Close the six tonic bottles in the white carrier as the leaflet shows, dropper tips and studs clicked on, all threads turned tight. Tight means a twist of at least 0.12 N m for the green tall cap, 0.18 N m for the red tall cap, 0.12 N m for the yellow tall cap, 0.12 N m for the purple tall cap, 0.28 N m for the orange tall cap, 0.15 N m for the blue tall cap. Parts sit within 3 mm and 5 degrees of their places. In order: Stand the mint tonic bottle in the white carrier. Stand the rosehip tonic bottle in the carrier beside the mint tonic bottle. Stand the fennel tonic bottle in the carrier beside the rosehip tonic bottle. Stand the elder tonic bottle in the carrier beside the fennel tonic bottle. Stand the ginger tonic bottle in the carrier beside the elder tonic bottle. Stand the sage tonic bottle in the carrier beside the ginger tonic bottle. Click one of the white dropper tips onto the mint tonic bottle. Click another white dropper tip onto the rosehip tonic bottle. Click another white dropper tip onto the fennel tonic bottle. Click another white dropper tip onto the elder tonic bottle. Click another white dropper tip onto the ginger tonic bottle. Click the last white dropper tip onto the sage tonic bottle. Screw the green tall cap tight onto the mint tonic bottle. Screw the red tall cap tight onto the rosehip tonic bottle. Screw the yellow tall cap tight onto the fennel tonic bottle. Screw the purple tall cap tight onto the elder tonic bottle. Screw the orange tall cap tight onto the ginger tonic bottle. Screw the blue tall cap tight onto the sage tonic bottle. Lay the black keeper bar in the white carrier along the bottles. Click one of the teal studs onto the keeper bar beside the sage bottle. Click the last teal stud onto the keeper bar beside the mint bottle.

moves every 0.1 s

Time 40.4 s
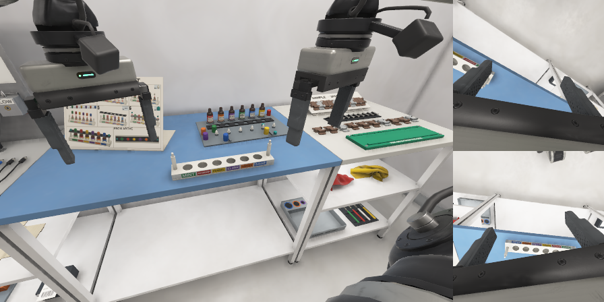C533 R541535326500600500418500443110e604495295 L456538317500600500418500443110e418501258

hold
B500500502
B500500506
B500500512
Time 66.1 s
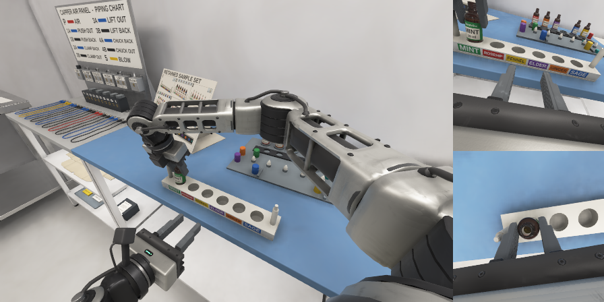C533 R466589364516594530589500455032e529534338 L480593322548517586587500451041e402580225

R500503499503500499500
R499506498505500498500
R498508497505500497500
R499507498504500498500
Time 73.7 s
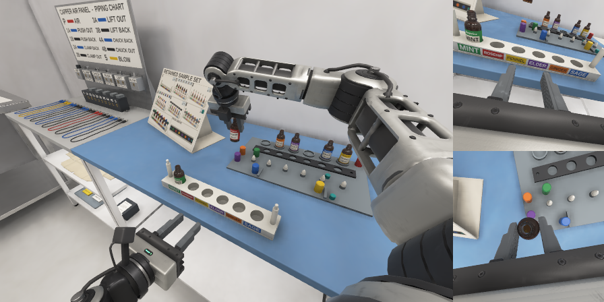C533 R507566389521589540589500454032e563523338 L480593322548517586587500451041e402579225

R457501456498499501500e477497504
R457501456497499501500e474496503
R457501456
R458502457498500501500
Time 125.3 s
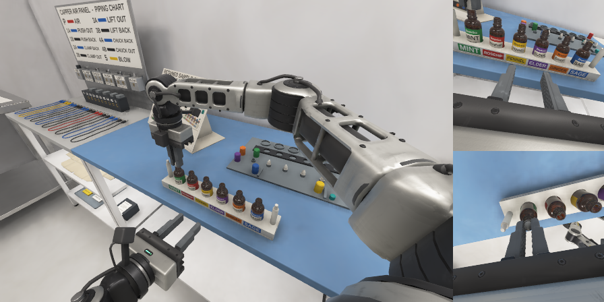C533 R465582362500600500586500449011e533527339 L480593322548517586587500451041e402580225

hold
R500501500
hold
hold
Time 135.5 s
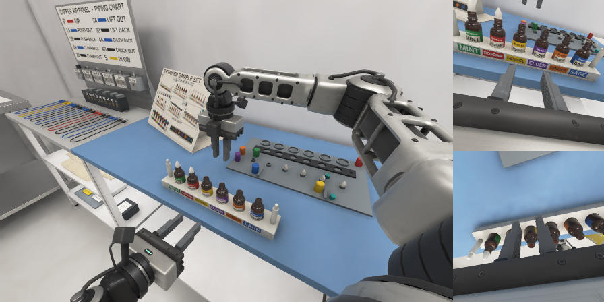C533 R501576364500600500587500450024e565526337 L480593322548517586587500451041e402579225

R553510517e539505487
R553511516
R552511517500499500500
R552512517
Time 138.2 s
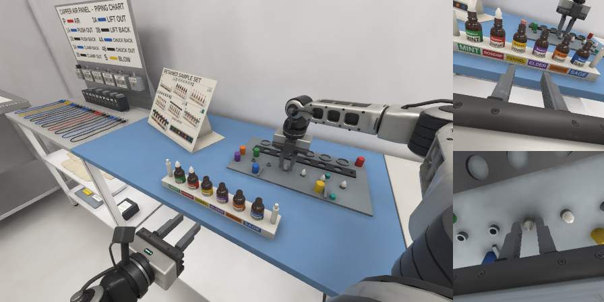C533 R554599381500600500588500453024e595534322 L480593322548517586587500451041e402579225

hold
hold
hold
R500498500
R500490500
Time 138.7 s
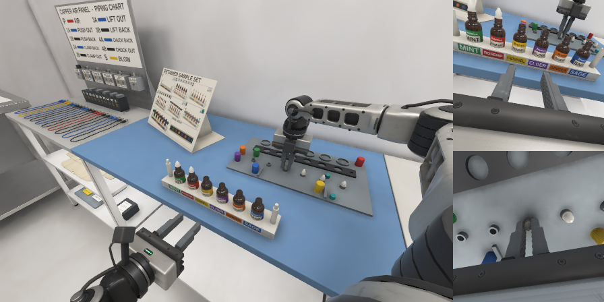C533 R554598381500600500588500453011e595534322 L480593322548517586587500451041e402579225

R499480499
R493472497
R485468493
R468472485e493492505
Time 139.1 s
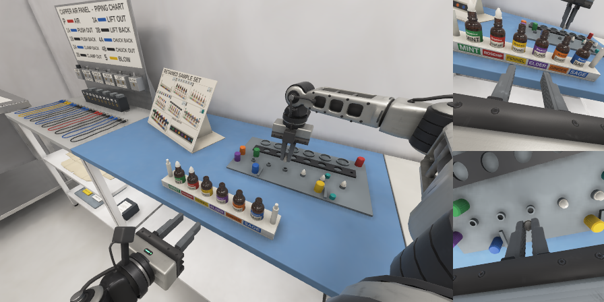C533 R551587379500600500588500453011e595532322 L480593322548517586587500451041e402579225

R453479478e487492510
R446483475500501500500e481491514
R445485474
R445485474
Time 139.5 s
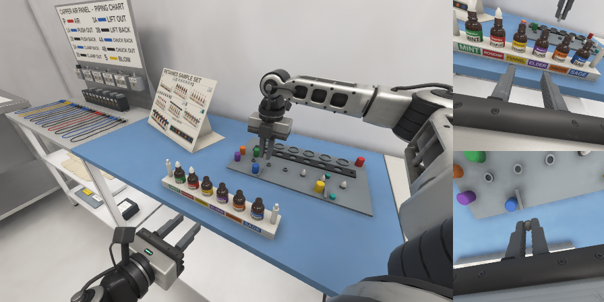C533 R529579369500600501588500452011e588529327 L480593322548517586587500451041e402579225

R446486474499501500500
R445487474
R445489474500501500500
R446493475
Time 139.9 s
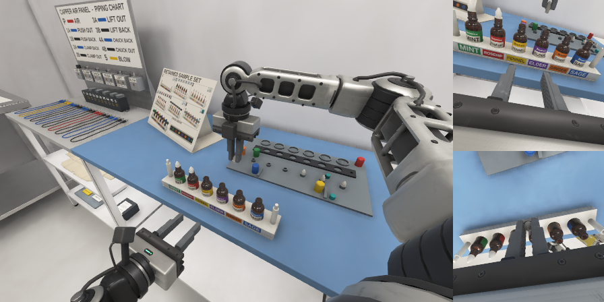C533 R505574357501600500587500451011e573526335 L480593322548517586587500451041e402579225

R450498477500501501500
R464508483e471497507
R478515489
R490513495
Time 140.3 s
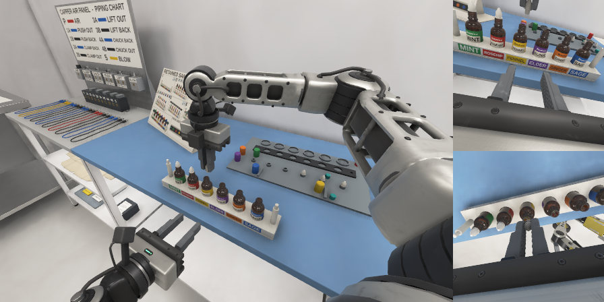C533 R488576349500600500586500450011e560524338 L480593322548517586587500451041e402579225

R497507499
hold
R501501501
hold
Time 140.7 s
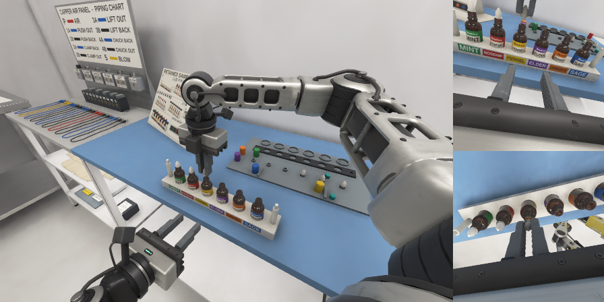C533 R488578349500600500586500450011e559525339 L480593322548517586587500451041e402579225

hold
R500503500
R500506500
R500508500
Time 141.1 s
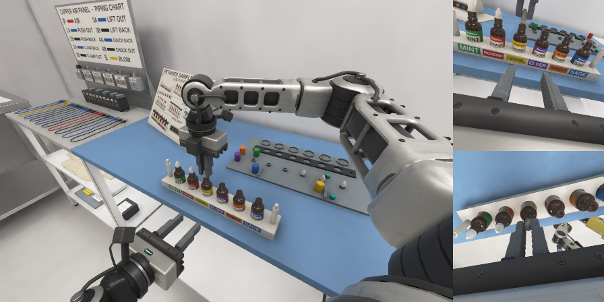C533 R488580349500600500586500450011e559526339 L480593322548517586587500451041e402579225

R500509500
R500510500
R501511500
R501513500
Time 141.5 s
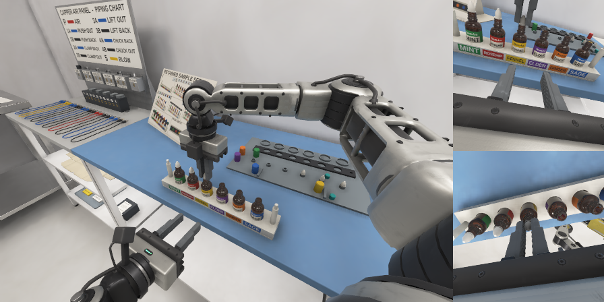C533 R487582350499600501586501450011e559527339 L480593323548517586587500451041e402579226

R501516500
R501516499
hold
R501510500
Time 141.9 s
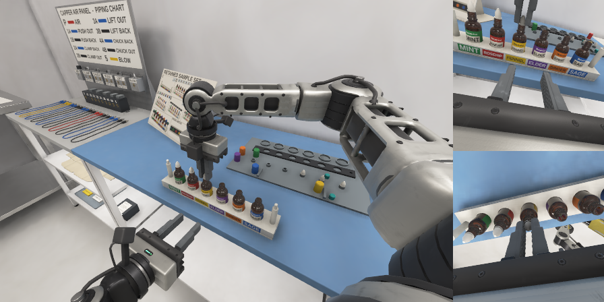C533 R487582350499600501586502450011e559527339 L480593323548517586587500451041e402580226

R501504500
R500499500
R500496499
R500495499
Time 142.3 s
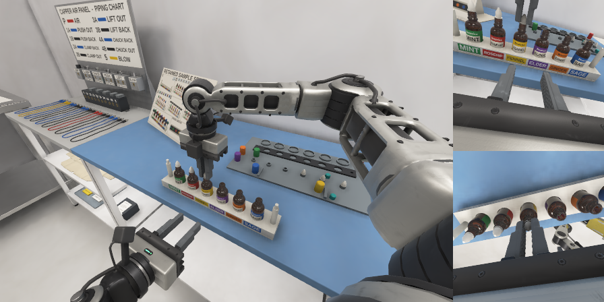C533 R488581349500600500586500450011e559527339 L480593322548517586587500451041e402579225

hold
hold
hold
R500502500
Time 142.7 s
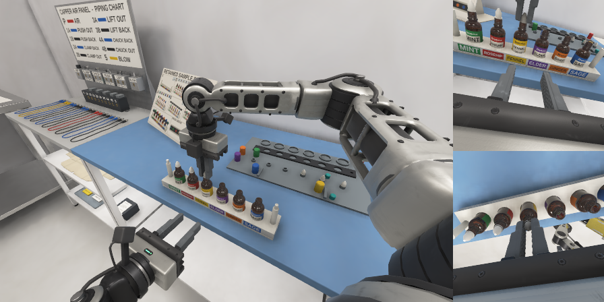C533 R488581349500600500586500450011e559527339 L480593322548517586587500451041e402579225

R500504500
hold
hold
hold
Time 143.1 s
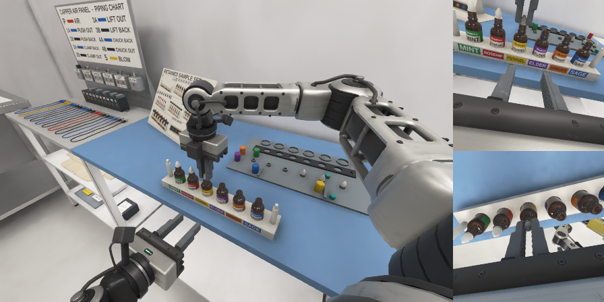C533 R488582349500600500587500450011e559527339 L480593322548517586587500451041e402579225

R500500500500500500513
hold
hold
hold
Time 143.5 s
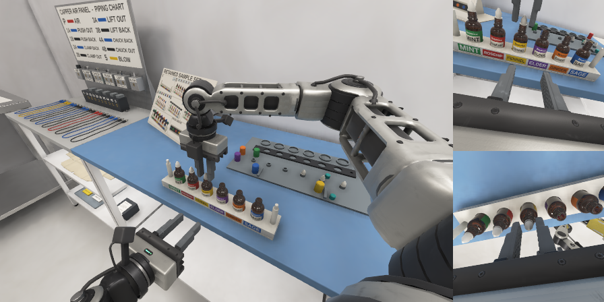C533 R488582349500600500586500450024e559527339 L480593322548517586587500451041e402579225

R500496500
R500490500
R507484502
R518481506
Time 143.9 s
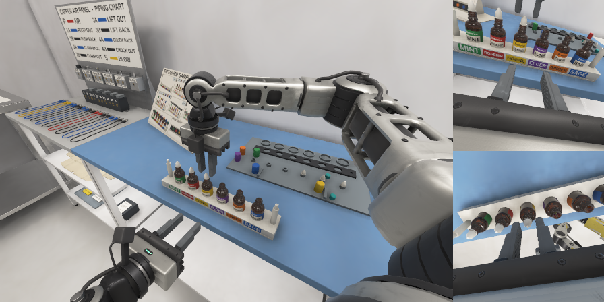C533 R490577350500600500587500450024e560526338 L480593322548517586587500451041e402579225

R533486510
R545495514
R553503516500499499500
R555507517
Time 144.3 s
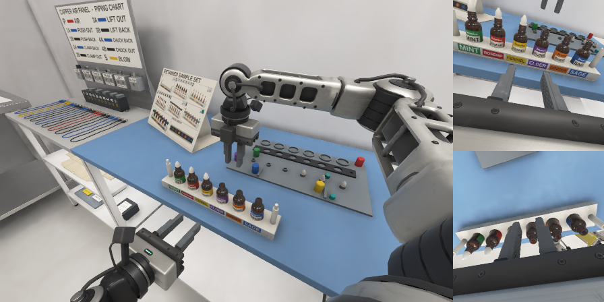C533 R510575356500600500587500451024e575527334 L480593322548517586587500451041e402579225

R554510516500499500500
R554511516
R554511516
R553511516500499499500
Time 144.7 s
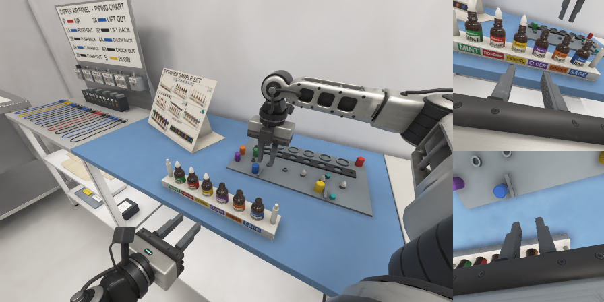C533 R534580363500600500587500451024e592530325 L480593322548517586587500451041e402579225

R553511517
R553512517
R552512516500499500500
R549511515
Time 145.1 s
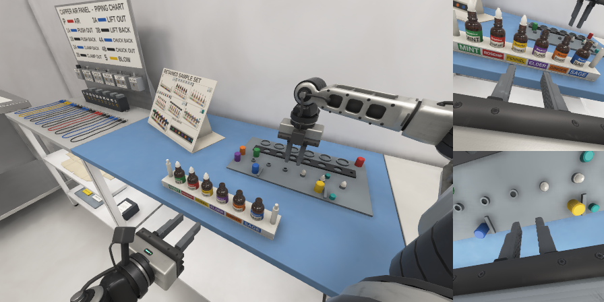C533 R557585370500600500588500453024e602532316 L480593322548517586587500451041e402579225

R540512512
R528515508
R515514505
R505509502
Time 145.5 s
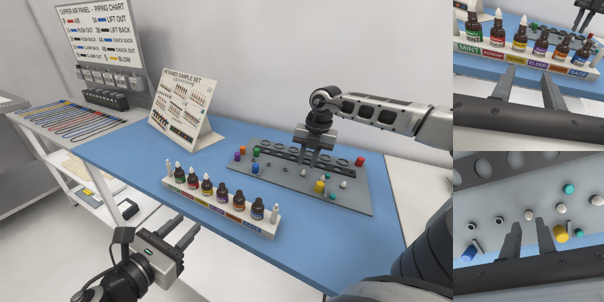C533 R567591374500600500588500453024e605533312 L480593322548517586587500451041e402579225

R501504500
hold
hold
R499500500
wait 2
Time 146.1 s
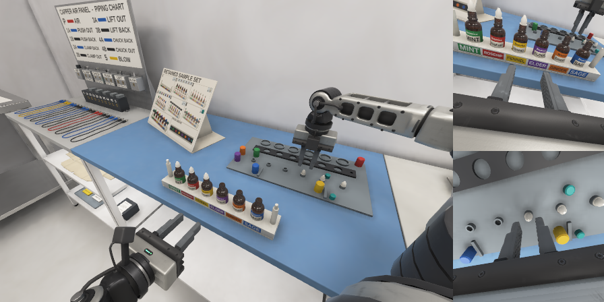C533 R567591374500600500588500453024e605533312 L480593322548517586587500451041e402579225

R500507500
R500513500
R500516500
R500515500
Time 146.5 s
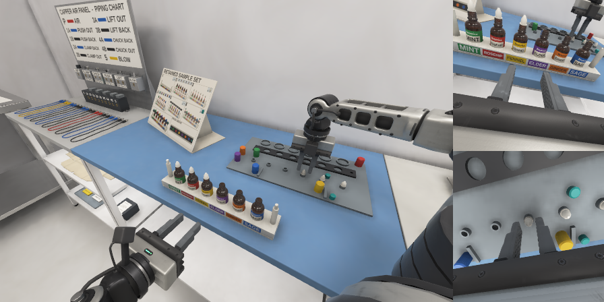C533 R567597373500600500588500453024e605533312 L480593322548517586587500451041e402579225

R500510500
R500505500
hold
hold
hold
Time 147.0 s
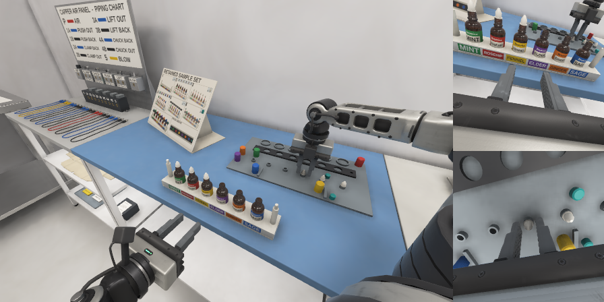C533 R567599374500600500588500453024e604534313 L480593322548517586587500451041e402579225

R500500500500500500476
hold
hold
hold
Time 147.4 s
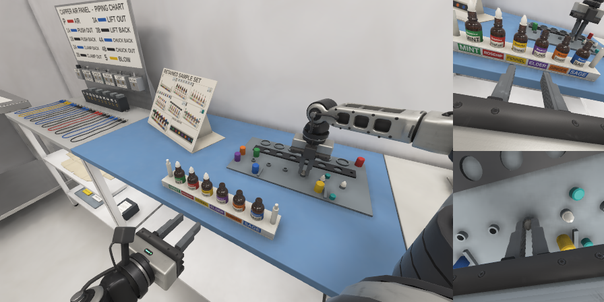C533 R567599374500600500588500453011e604534313 L480593322548517586587500451041e402579225

R500495500
R500486500
R498476499
R493470497
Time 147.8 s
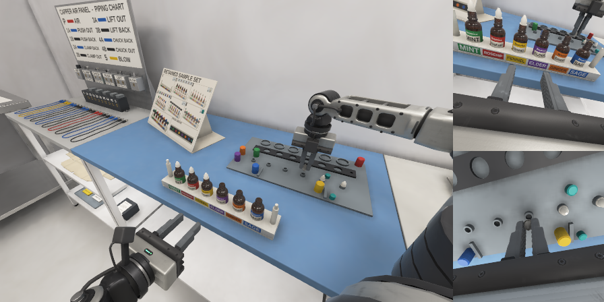C533 R566591373500600500588500453011e605533312 L480593322548517586587500451041e402579225

R481472492
R466478485
R455482480500501500500
R452485478
